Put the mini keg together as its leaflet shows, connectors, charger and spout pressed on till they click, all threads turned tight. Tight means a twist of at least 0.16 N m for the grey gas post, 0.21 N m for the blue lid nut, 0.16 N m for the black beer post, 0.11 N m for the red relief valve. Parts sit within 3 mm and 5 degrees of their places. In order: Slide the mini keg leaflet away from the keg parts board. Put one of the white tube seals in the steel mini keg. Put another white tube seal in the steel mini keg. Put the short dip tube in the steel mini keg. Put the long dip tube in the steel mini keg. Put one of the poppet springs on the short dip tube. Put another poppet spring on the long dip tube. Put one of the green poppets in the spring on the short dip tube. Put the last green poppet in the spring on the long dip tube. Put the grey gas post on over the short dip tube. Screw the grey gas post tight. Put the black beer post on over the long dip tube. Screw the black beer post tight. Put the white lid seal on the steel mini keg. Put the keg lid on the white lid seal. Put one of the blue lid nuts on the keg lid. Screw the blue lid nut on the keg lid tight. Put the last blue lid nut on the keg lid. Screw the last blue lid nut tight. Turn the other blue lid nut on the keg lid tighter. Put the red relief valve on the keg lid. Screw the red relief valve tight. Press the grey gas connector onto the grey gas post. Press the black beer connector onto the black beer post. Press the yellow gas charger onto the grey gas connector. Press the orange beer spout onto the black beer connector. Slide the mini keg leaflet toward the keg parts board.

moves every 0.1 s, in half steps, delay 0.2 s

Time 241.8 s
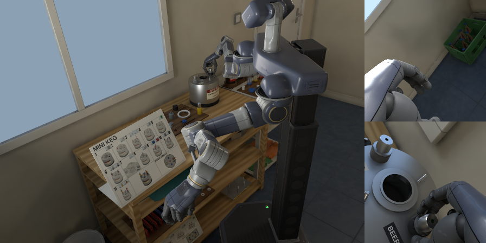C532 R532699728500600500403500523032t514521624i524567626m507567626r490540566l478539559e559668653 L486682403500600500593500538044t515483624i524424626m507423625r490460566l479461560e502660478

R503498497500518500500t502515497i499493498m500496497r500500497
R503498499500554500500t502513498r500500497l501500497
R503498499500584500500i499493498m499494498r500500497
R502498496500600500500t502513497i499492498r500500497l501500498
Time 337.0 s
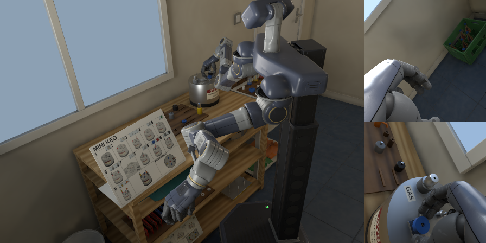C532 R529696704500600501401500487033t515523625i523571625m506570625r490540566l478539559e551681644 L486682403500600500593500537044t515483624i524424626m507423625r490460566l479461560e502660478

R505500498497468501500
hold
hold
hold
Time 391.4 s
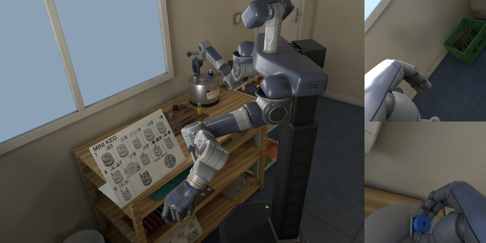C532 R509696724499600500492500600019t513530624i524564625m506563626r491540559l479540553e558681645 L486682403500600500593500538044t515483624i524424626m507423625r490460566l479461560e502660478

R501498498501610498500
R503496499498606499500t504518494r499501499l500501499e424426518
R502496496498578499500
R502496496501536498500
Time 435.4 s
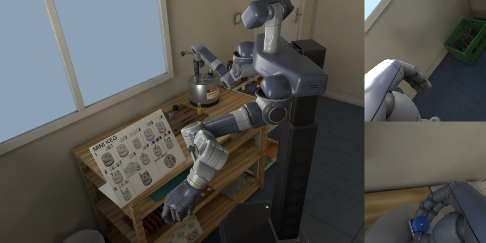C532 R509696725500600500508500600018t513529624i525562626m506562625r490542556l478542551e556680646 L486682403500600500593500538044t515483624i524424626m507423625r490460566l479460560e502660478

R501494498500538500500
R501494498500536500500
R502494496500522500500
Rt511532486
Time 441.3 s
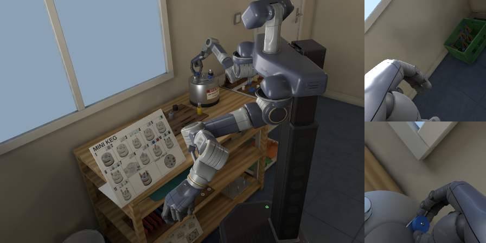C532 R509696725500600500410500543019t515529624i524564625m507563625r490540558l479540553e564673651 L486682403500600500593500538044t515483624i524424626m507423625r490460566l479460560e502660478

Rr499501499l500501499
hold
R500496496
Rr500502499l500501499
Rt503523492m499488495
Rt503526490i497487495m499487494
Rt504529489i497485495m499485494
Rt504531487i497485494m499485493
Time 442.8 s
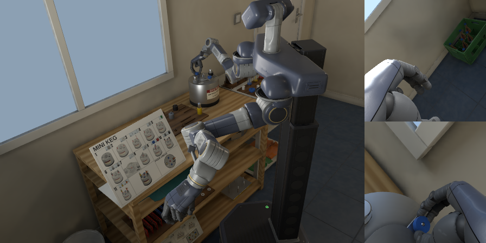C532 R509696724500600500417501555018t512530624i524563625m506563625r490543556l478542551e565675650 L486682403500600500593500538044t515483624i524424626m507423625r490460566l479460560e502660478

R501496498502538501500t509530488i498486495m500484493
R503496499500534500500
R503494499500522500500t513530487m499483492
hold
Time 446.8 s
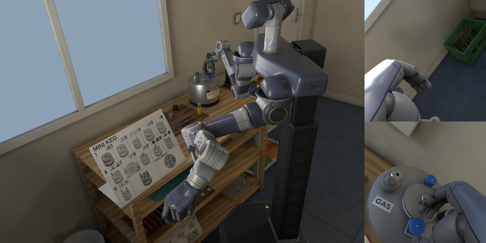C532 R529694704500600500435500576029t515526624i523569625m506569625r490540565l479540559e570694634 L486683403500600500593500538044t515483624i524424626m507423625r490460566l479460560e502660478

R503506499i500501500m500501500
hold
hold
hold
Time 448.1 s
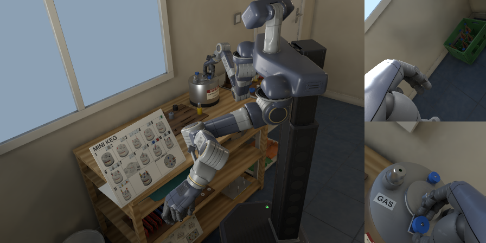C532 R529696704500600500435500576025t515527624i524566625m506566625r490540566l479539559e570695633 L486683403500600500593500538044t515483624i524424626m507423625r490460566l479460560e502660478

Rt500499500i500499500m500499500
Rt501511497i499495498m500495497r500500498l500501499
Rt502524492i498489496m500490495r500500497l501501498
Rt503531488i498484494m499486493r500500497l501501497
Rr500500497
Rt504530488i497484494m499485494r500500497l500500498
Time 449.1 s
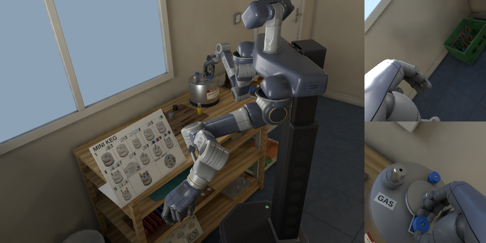C532 R529696704500600500435500576018t515530624i524563625m505562625r490540559l479540554e570695633 L486683403500600500593500538044t515483624i524424626m507423625r490460566l479461560e502660478

hold
hold
Rr500501499l500501498
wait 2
R503498499500526500500r499501499
R503498499500554500500
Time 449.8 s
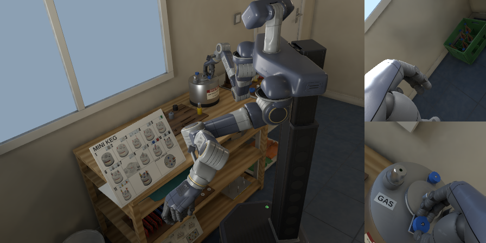C532 R529696704500600500435500576018t515530624i524563625m505562625r490541557l478542551e570695633 L486683403500600500593500538044t515483624i524424626m507423625r490460566l479461560e502660478

R503498499500562500500
R503498499500560500500
R503498499500552500500
R503498499500542500500
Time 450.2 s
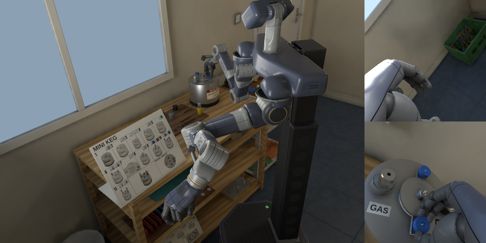C532 R529696704500600500466500594018t512530623i524563625m505563625r490542556l478542551e566697630 L486683403500600500593500538044t515483624i524424626m507423625r490460566l479461560e502660478

R504498500500538500500
R503498499500538500500t509529488r500501500
R503498499500538500500e490492508
R503498499500536500500
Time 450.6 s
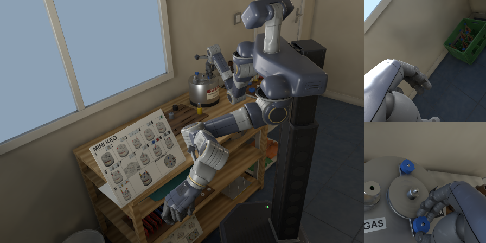C532 R529696704500600500498500600018t511530623i524563625m505563625r490542556l478542551e562697630 L486683403500600500593500538044t515483624i524424626m507423625r490460566l479460560e502660478

R504498500500536500500
R503498499500534500500
R503498499500522500500t510530488i497484495
hold
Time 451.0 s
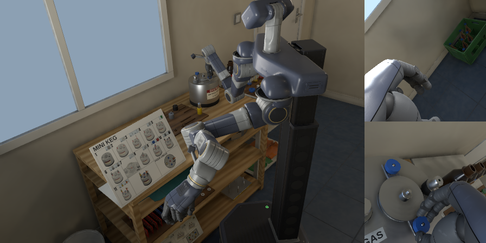C532 R529696704500600500528500596018t512530623i524563625m505563625r490543556l478542551e559696632 L486683403500600500593500538044t515483624i524424626m507423625r490460566l479460560e502660478

hold
hold
R503498499500516500500
R503498499500528500500
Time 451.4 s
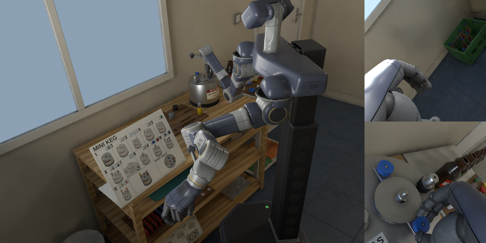C532 R529696704500600500531500595018t512530624i524563625m505562625r490543556l478542551e559695632 L486683403500600500593500538044t515483624i524424626m507423625r490460566l479460560e502660478

R503498499498532499500t511530487
R503498499498532499500
R503498499500520500500
hold
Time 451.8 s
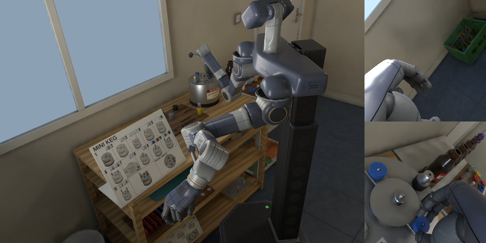C532 R529696704500600500548500588018t512530624i524563625m505562625r490543556l478542551e555693634 L486683403500600500593500538044t515483624i524424626m507423625r490460566l479460560e502660478

hold
R503498499500514500500
R503498499500528500500t512530487i497483493
R503498499500534500500
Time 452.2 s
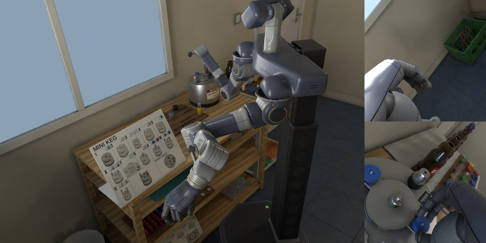C532 R529696704500600500556500583018t512530623i524563625m505562625r490543556l478542551e554693634 L486683403500600500593500538044t515483624i524424626m507423625r490460566l479461560e502660478

R503498499500532500500
R503498499500520500500
hold
hold
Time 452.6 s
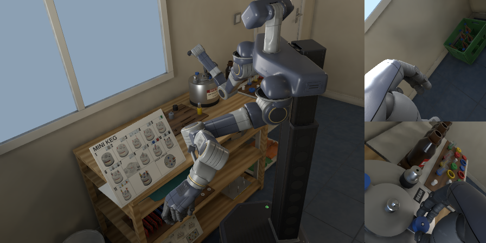C532 R529696704500600500571500570018t513530624i524562625m505562625r490543556l478542551e551690635 L486683403500600500593500538044t515483624i524424626m507423625r490460566l479461560e502660478

R503498499500500500500t510524492i497488496m500490496
R503498499500498500500t503508498i499496499m500496499
R503498499500494500500t500499500i500501500m500501500
R503498499499486502500t500498500i500502500m500502500
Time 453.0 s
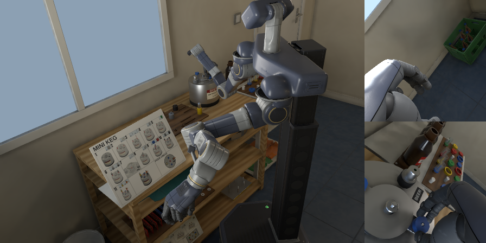C532 R529696704500600500571500571019t512529624i524563625m506562625r490543556l478542551e551690635 L486683403500600500593500538044t515483624i524424626m507423625r490460566l479460560e502660478

R501498498499450502500t501497500i500503500m500503500e531518490
R501500498500414500500t501497500i500504500m500504500
R503500497500398500500t501495500i500506500m500507500r500499502l500498504
R503498497500394500500t501497500i500504500r500498506l500499503
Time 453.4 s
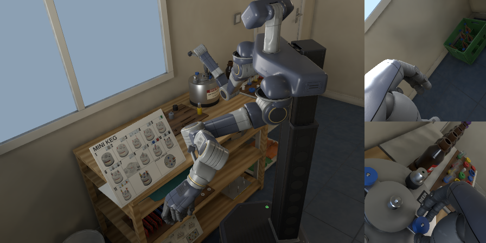C532 R529696704500600499532500595027t513525624i524567625m506567625r490543556l478542551e557694633 L486683403500600500593500537044t515483624i524424626m507423625r490460566l479460560e502660478

R503498499502394501500t502498500m501503500r500499504l501498506e548512491
R500498500501394503500l501499504
R503498499499394502500r500500502l500500503
R503498499499402502500l500500502e511482520
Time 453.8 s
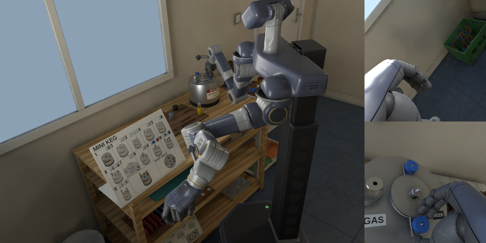C532 R529696704501600500463500593033t515523624i524570625m506571625r490541561l479539557e567697631 L486683403500600500593500538044t515483624i524424626m507423625r490460566l479461560e502660478

R503498499501438503500r500500502
Rr500500502
Rr500500502l501500501
Rr500500502
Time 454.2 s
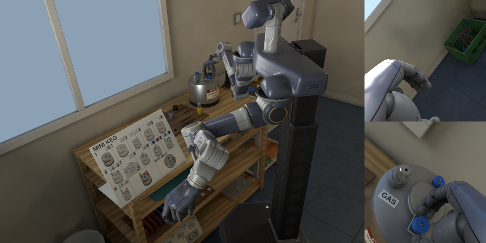C532 R529696704500600500425500566033t515522624i524570625m507571625r490541563l478539558e569695634 L486682403500600500593500538044t515483624i524424626m507423625r490460566l479461560e502660478

Rt500503501i500496500m500496500r500499502
Rt500504501i500495500m500495500
Rt500504500i500495500m500495500
Rt500505500i500495500m500495500
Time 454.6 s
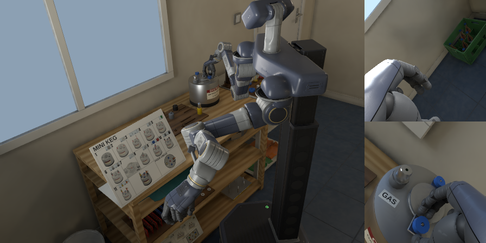C532 R529696704500600500425500566028t515524625i524567625m507568625r490540566l479539559e569695634 L486683403500600500593500537044t515483624i524424626m507423625r490460566l479460560e502660478

Rt500505500i500495500m500495500
Rt500500499i500499500m500495500
Rt501507498i499496499m500497498
Rt502519494i498490497m499492496r500500497l500500498
Rt503530489i497485495m499487494
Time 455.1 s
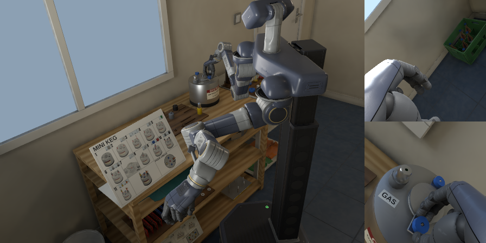C532 R529696704500600500425500566021t515527624i524564626m507563625r490540566l479539559e569695634 L486682403500600500593500538044t515483624i524424626m507423625r490460566l479460560e502660478

Rt504532488i497484494m499486494r500500497l501500497
Ri497483494m499485494r500500497
Rl501501498
Rr500500497l500500498
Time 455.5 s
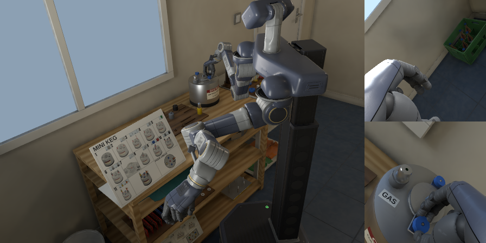C532 R529696704500600500425500566018t514529624i523563626m505562625r490540562l479539556e569695634 L486682403500600500593500538044t515483624i524424626m507423625r490460566l479460560e502660478

Rt505531487m500486493r500500497l500500498
hold
Rr500501497l500501498
hold
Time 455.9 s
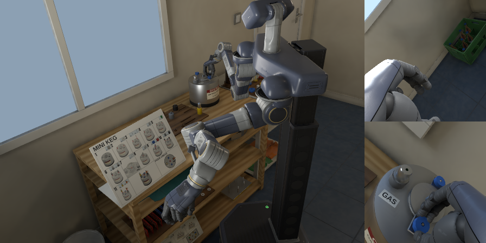C532 R529696704500600500425500566018t514529624i523563626m505562625r490540559l479540554e569695634 L486682403500600500593500538044t515483624i524424626m507423625r490460566l479461560e502660478

hold
R503498499500514500500r500501499l500501499
R503498499500528500500
R503498499500534500500
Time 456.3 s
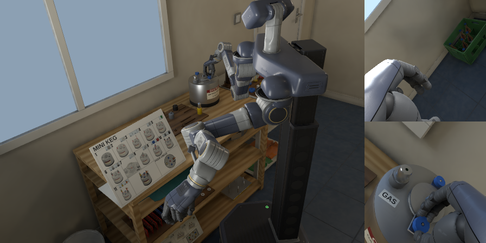C532 R529696704500600500430500571018t513530624i523563626m506562625r490541557l478541552e568695633 L486682403500600500593500538044t515483624i524424626m507423625r490460566l479460560e502660478

R502498501500534500500r499501499l500501499
R502498501500534500500
R504498500500532500500
R504498500500522500500t512531487i498485494m499484492r500501500
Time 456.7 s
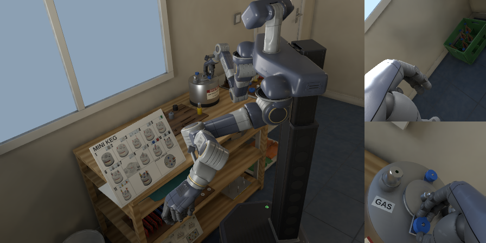C532 R529696703499600500449500586018t508530623i523561625m506564625r490542556l478542551e566697631 L486683403500600500593500538044t515483624i524424626m507423625r490460566l479461560e502660478

hold
Rt515531488
hold
R504496500501502498500
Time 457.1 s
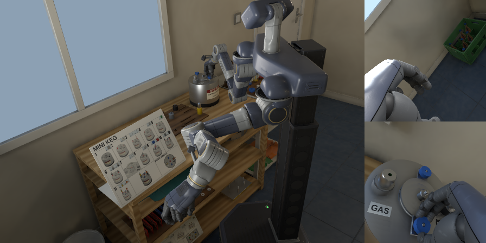C532 R529696703499600500455500589017t508530623i525561625m505563625r490543556l478542551e565697630 L486683403500600500593500538044t515483624i524424626m507423625r490460566l479460560e502660478

R504496500501516498500
R504498500500530500500t515531487i496485494
R504498500500538500500
R504498500500536500500
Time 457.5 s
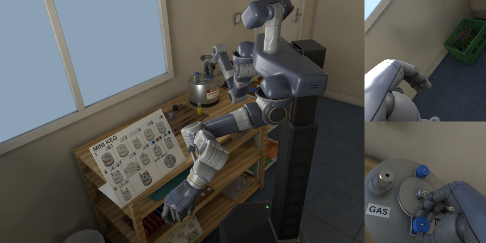C532 R529696704500600500465500594018t510530624i525561625m505563625r490543556l478542551e564698629 L486683403500600500593500538044t515483624i524424626m507423625r490460566l479461560e502660478

R504498500500522500500
R504498500500510500500
Rt506530487
hold
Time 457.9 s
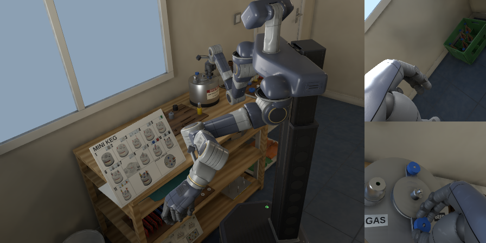C532 R528696704500600500481500598017t518530624i523560625m505563625r490543556l478542551e562698629 L486683403500600500593500538044t515483624i524424626m507423625r490460566l479460560e502660478

R503498499500500500500t504530488
hold
hold
hold
R503498499500500500500
Rt503530488m501483493
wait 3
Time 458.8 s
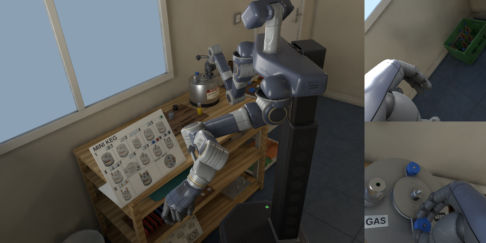C532 R528696704500600500481500598017t517530624i523560625m507564625r490543556l478542551e562698629 L486683403500600500593500537044t515483624i524424626m507423625r490460566l479461560e502660478

hold
Rt502530488m499483492
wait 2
Rt501517494i499492497m499490496
Rt500502500i500499500m500499500
Rt500499500i500501500m500501500
Rt500498500i499503500m501503500
Rt500497500i499504500m500503500
Rt500494500i500507500m500506500r500499502l500499501
Rt499495500i501507500m500504500l500499502
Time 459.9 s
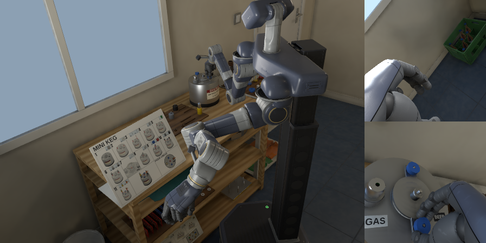C532 R528696704500600500481500598023t517527624i523564625m507567626r490543556l478542551e562698629 L486683403500600500593500538044t515483624i524424626m507423625r490460566l479460560e502660478

Rr500498506l501498505
Rt498499500r500499504l501499503
Rt499500500l501498505
Rr500500502l500499504
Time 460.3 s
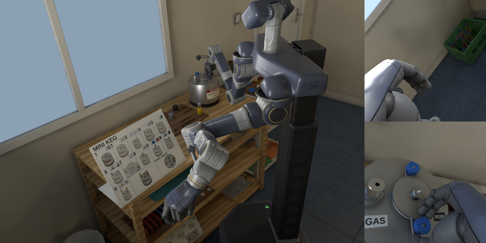C532 R528696704500600500481500598034t516522624i524570625m507571626r490541561l478540555e562698629 L486683403500600500593500538044t515483624i524424626m507423625r490460566l479460560e502660478

hold
R503488499r500500502
R505468498500502500500r500500502l501500501
R497450492500498500500r500500502
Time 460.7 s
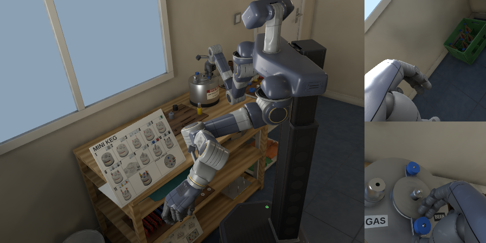C532 R528696704500600500481500598033t516522624i524571625m507571626r490541563l478539559e562698629 L486683403500600500593500538044t515483624i524424626m507423625r490460566l479460560e502660478

R472442479500492500500
R447452462500486500500r500499501
R427478449500482500500
R417498442500480500500
